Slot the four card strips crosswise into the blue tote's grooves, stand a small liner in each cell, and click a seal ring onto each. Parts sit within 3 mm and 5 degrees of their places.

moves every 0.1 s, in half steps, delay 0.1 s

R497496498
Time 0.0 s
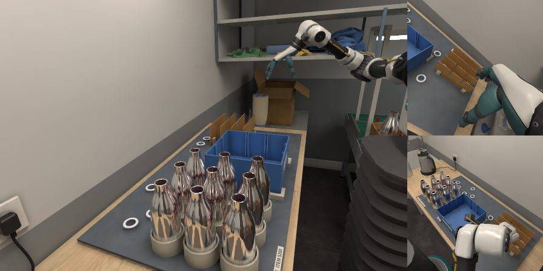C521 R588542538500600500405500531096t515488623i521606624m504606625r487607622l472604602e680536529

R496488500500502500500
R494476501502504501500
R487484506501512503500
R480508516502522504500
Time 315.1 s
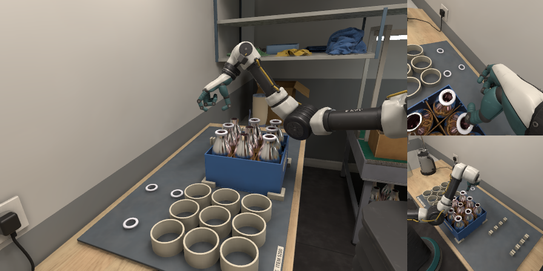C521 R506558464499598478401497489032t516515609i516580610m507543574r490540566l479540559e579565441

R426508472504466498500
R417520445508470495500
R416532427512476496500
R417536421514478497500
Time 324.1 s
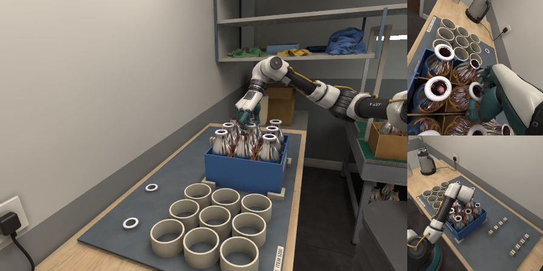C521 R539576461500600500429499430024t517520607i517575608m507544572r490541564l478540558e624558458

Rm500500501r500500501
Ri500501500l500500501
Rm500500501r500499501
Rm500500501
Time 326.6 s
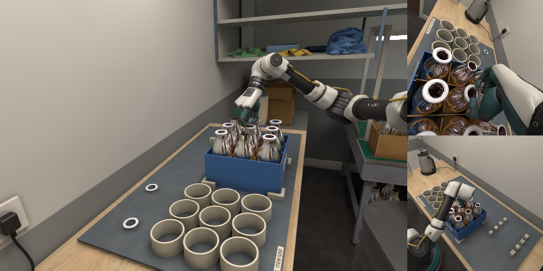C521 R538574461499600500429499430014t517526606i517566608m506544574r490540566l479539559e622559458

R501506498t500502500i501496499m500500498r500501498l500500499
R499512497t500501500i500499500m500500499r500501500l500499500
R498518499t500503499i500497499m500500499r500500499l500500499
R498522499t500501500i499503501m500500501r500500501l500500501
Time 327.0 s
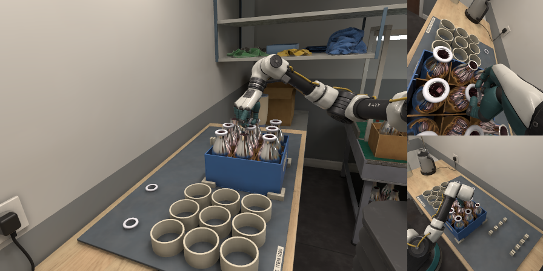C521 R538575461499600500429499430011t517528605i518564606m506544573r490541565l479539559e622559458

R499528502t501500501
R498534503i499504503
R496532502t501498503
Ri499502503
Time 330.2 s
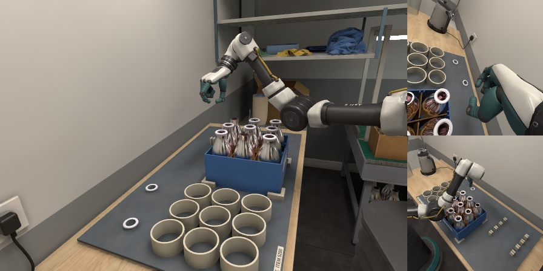C521 R503551460486598487418481445012t517528607i518566608m506544574r490540566l479539560e576558442

R403462429502512497500
R409468419503512495500
R417474411505512496500
R425480402506512494500
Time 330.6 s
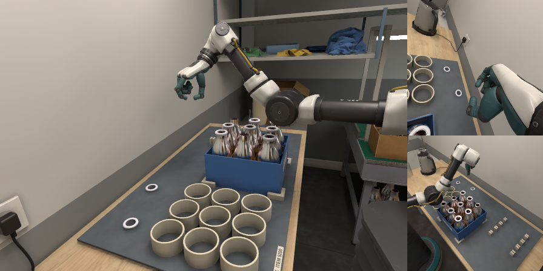C521 R484544447488599489414484452012t517528607i518566608m506544574r490540566l479539560e560548427

R432488398506512494500
R437496394505510492500
R442504394505510492500
R452512408504508493500
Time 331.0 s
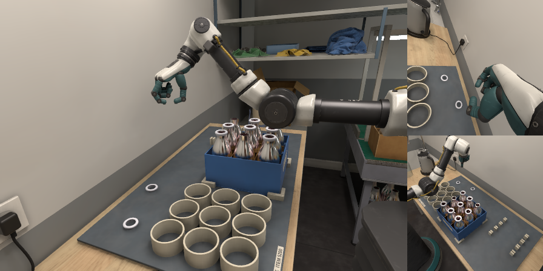C521 R471543428493599493410490458012t517528607i518566608m506544574r490540566l479539560e550544412

R466522434505506496500
R485522464503504499500
R495512485
hold
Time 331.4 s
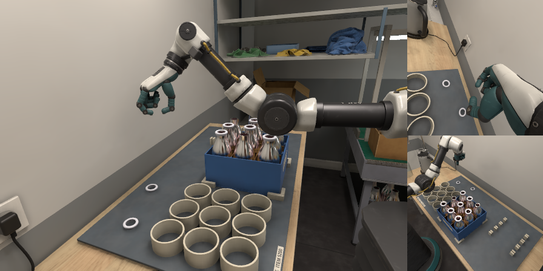C521 R465547416495600496408494461012t517528607i518566608m506544574r490540566l479539560e546545401

R502498497500500500500
hold
hold
R502508497e499508502
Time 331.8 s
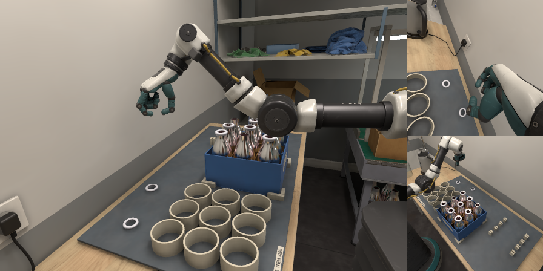C521 R465547416495600495408493461012t517528607i518566608m506544574r490540566l479539560e546545401

R502524497e496528502
R501546498e493550503
R501558498e492562505
R501546498e494554506
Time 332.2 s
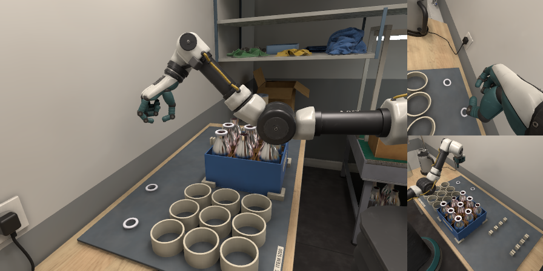C521 R465554416495600495408494461012t517528607i518566608m506544574r490540566l479539560e546551401

R502536497500500500500e493544503
R503530495e492540505
R505532496e492542505
R504528498e492540505
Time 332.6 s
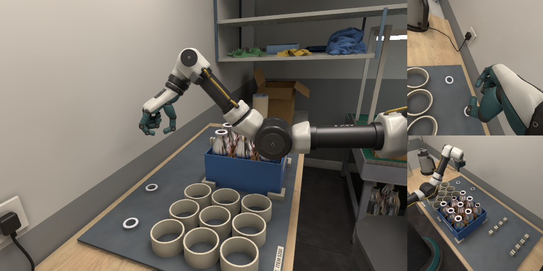C521 R464563416495600495408494461012t517528607i518566608m506544574r490540566l479539560e545561401

R504524498e491538506
R504512498e490530505
hold
hold
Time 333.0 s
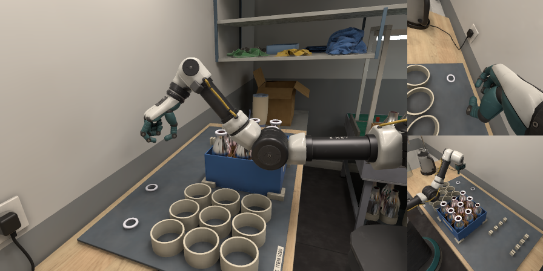C521 R465568416495600495408494461012t517528607i518566608m506544574r490540566l479539560e543570402

hold
R505498496
R502500497
Rt499494500i499506500
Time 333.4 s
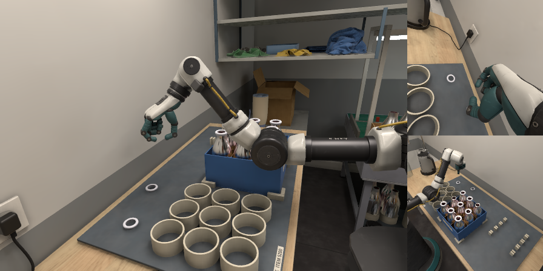C521 R465567416495600495408494461012t517528607i518566608m506544574r490540566l479539560e543570402

R497490493500504500500t498487502i498514502
R491486487500510500500
R481502478498520499500
R470530469498528496500
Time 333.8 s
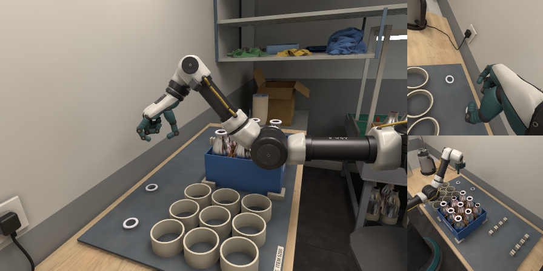C521 R464566415495600495406494465030t516516609i516579610m506544574r490540566l479539560e542569401

R463554462496534495500t500499500
R457566459493538496500
R457572459493540496500
R457574459495542497500
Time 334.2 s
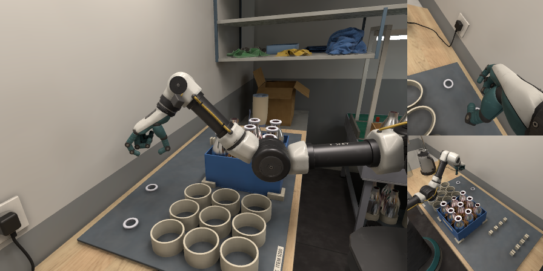C521 R456576409497600492401496488032t516514609i516580610m506544574r490540566l479539560e541573394

R457578459495542497500
R457582459494540498500
R459584460494540498500
R461588461496538500500
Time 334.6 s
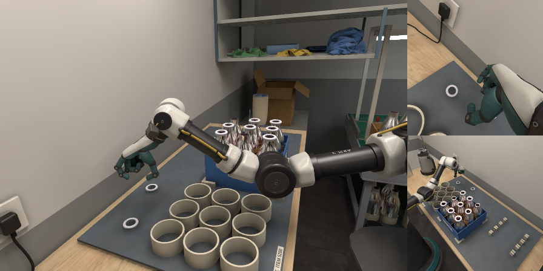C521 R447592401497599489401498515032t516514609i516580610m506544574r490540566l479539560e541579384

R464594463496534500500
R470598469496528500500
R481582481497520501500
R493558488
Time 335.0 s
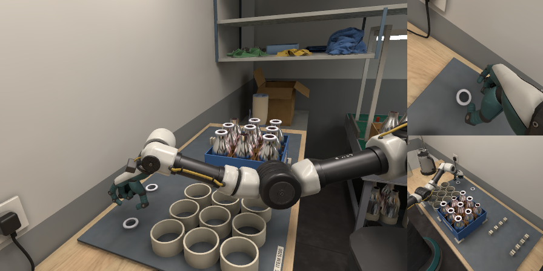C521 R440611395495599486407501536032t516514609i516580610m506544574r490540566l479539560e541582378

R500530496
hold
hold
hold
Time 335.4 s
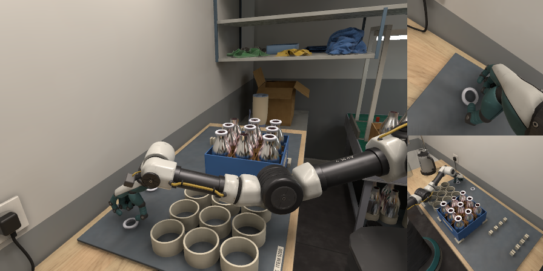C521 R439617394494599486408500539032t516514609i516580610m506544574r490540566l479539560e542585376

R506510494
R507526493
R507534493
R505528496500502500500
R504516498
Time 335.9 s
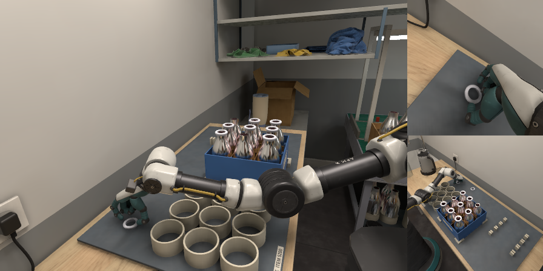C521 R440621393494599486408500539032t516514609i516580610m506544574r490540566l479539560e543588376

hold
hold
R502500497t500504498i500495498
Rt501505498
